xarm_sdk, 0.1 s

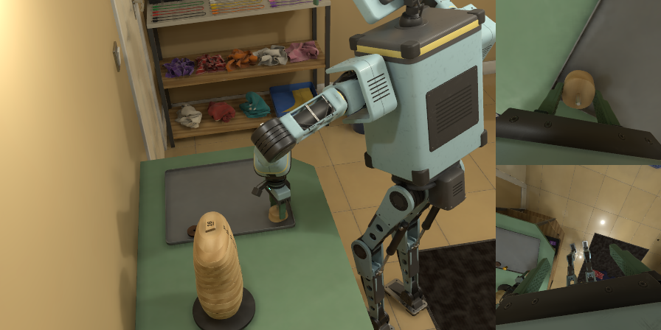R 513 -102 551, 0 0 -100, 0 -100 0, 110. L 162 462 52, 0 0 -100, 98 -20 0, 54. Base. Camera -1004 1352 1395, 66 -44 -61, -60 -79 -8
right.set_servo_cartesian([513.3, -102.4, 551.2, -179.9, -0.2, 0.2])
right.set_gripper_position(850)
left.set_servo_cartesian([161.9, 462.5, 52.5, -179.9, -0.1, 78.3])
left.set_gripper_position(417)
base.move(0.0, 0.0, 0.0)

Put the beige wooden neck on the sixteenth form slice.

right.set_servo_cartesian([513.1, -102.5, 551.2, -179.9, -0.2, 0.2])
left.set_servo_cartesian([154.0, 482.6, 94.5, -179.9, -0.1, 74.3])
left.set_gripper_position(340)
